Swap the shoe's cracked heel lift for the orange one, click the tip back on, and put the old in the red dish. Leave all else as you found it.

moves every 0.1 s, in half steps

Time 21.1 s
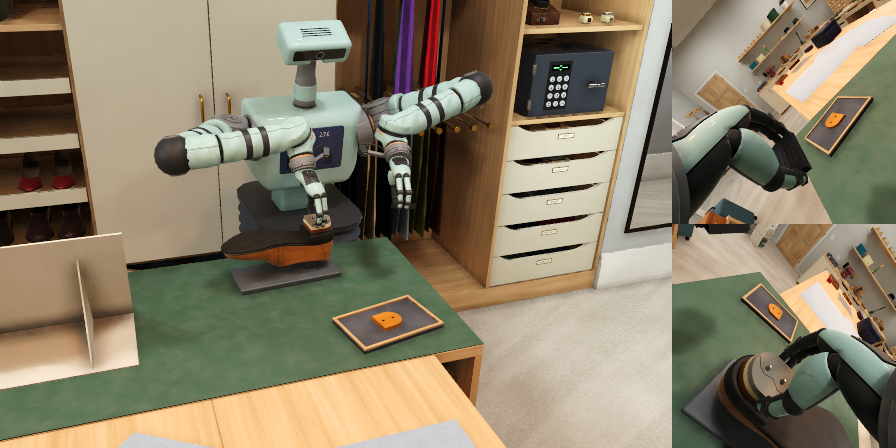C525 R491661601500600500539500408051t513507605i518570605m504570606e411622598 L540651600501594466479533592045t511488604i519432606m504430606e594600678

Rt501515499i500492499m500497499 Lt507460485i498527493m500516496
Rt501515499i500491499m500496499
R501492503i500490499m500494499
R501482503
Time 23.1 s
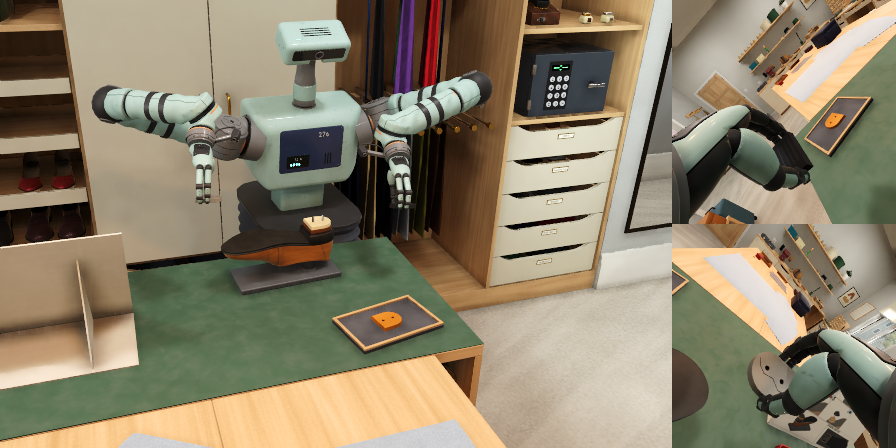C525 R429639576500598478509478403048t513509604i518569605m504570605e363605648 L539651600501594466479533592044t513488605i517432605m503431605e594600678

R400524476501514498500e487486566
R401534479503516499500e491494549
R404542481503516499500
R406548482506514499500
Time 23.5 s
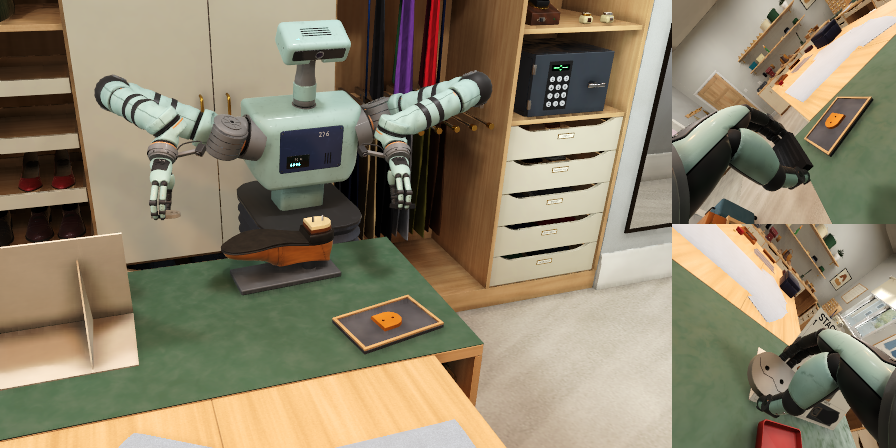C525 R407647571499598480498480402048t513509604i518569605m504570605e361602661 L539651600501594466479533592044t513488605i517432605m503431605e595600678

R411552486507512500500
R414558488508512498500
R416562489508514498500
R416564489510514500500
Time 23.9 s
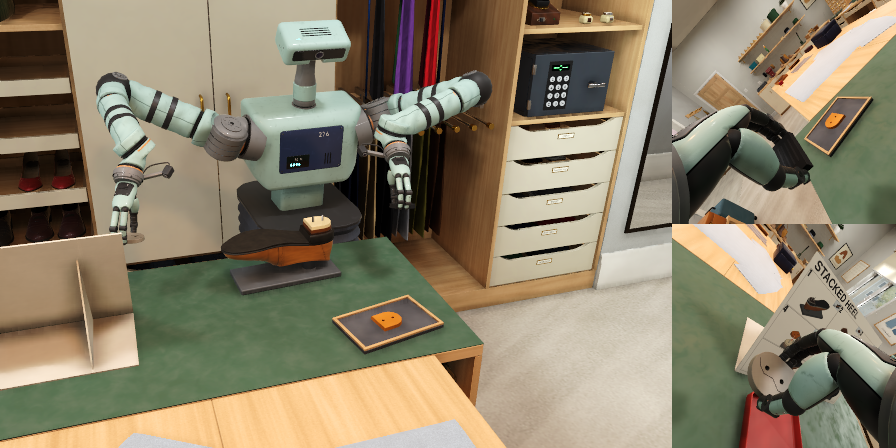C525 R387660567499599487488487402048t513509604i518569605m504570605e361602663 L539651600501594466479533592044t513488605i517432605m503431605e594600678

R419566488510512500500e496514478
R420566490510512500500e496518473 Lt502460485m501515496
R423562492510512500500
R431556492510510500500
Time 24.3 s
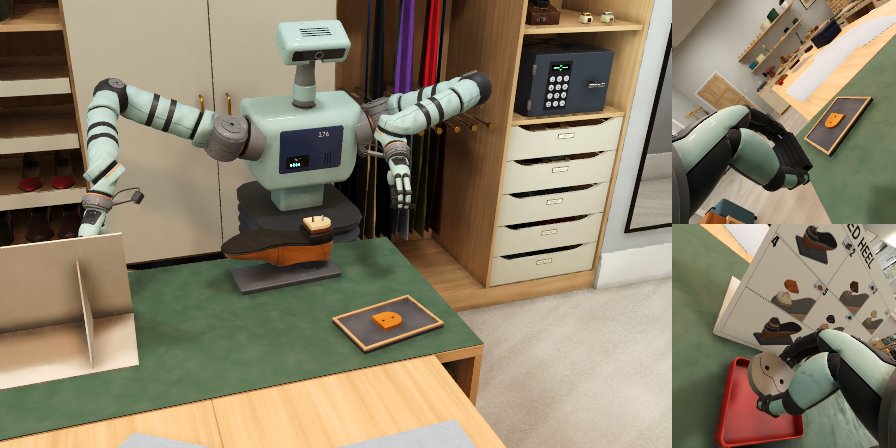C525 R369675565500600495479495402048t513509604i518569605m504570605e361605658 L539651600501594466479533592045t512488604i517432605m503431606e595600678

R444546494508508498500
R459534496506506499500
R475518498502504501500
R490504500
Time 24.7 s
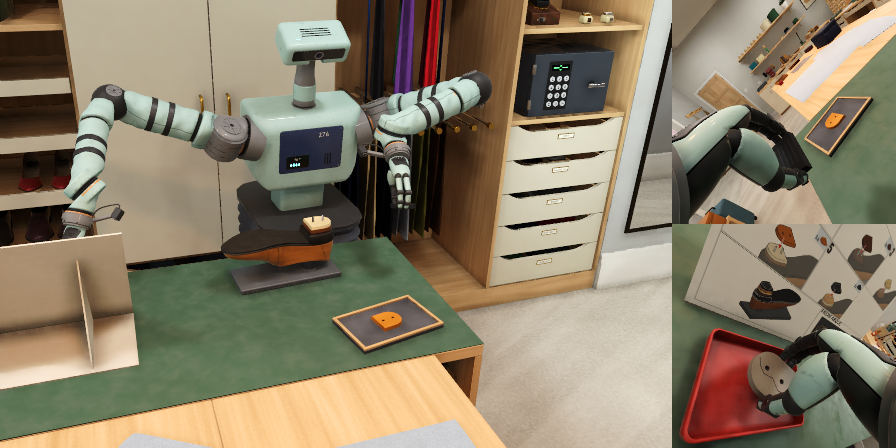C525 R359684563500600500474500403048t513509604i518569605m504570605e361607653 L539651600501594466479533592045t511488604i517432605m503431605e595600678

hold
hold
hold
hold
hold
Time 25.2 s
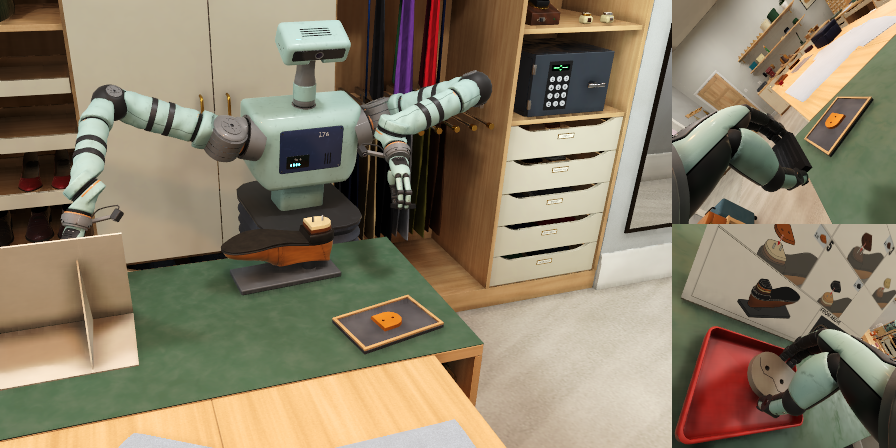C525 R358684563500600499474499403048t513509604i518569605m504570605e361607653 L539651600501594466479533592045t511488604i517432605m503431605e595600678

R503496502
R505496503
hold
hold
hold
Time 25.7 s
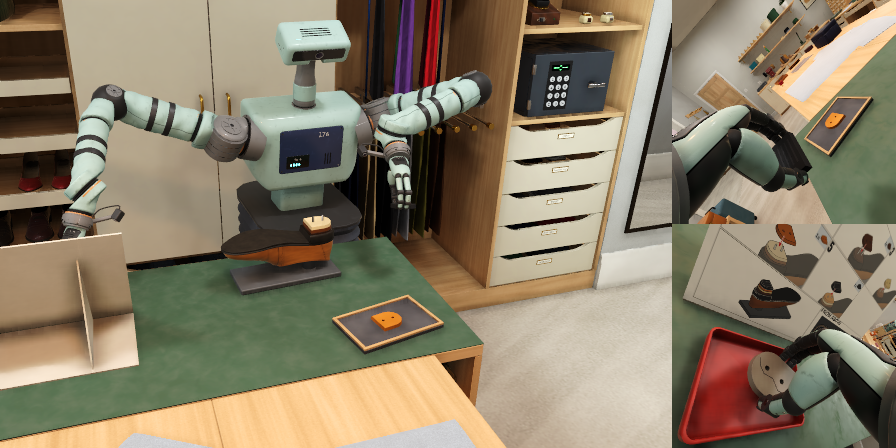C525 R359684563500600499474499403048t513509604i518569605m504570605e361607653 L539651600501594466479533592045t511488604i517432605m503431605e595600678

R502506501 Lt505460486
R504516501
R504522501
R503522502
